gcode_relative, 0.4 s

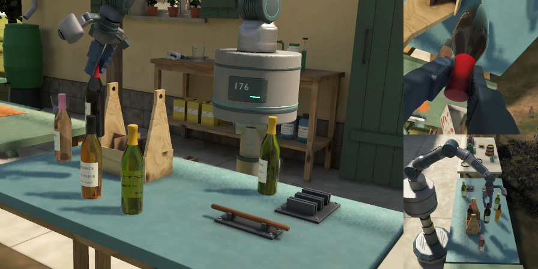R 594 -402 345, -9 -43 -90, 97 -22 1, 25. Base. Camera 1917 372 514, -93 -29 -23, -30 95 4

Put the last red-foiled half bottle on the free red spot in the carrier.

G91 G1 X-66.6 Y12.9 Z1.5 A0.0 B0.2 C-14.4 S0.0
